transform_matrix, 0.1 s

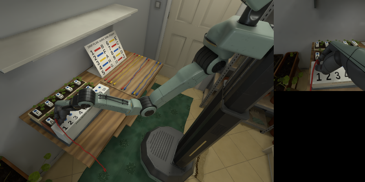R 654 518 965, 14 53 -84, 94 -34 -6, 1, tips 18 40 149, 22 68 151, 8 54 77, -14 51 69. Base. Camera 159 675 1613, 27 -64 -72, -88 -47 9
matrix: 0.312 0.940 0.136 0.654 0.781 -0.336 0.527 0.518 0.541 -0.058 -0.839 0.965; gripper: 0.001; thumb: 0.018 0.040 0.149; index: 0.022 0.068 0.151; middle: 0.008 0.054 0.077; ring: -0.014 0.051 0.069
base: 0.000 0.000 0.000

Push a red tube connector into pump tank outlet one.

matrix: 0.313 0.940 0.135 0.654 0.782 -0.336 0.525 0.518 0.539 -0.059 -0.840 0.962; gripper: 0.000; thumb: 0.020 0.057 0.144; index: 0.024 0.051 0.145; ring: -0.014 0.051 0.068
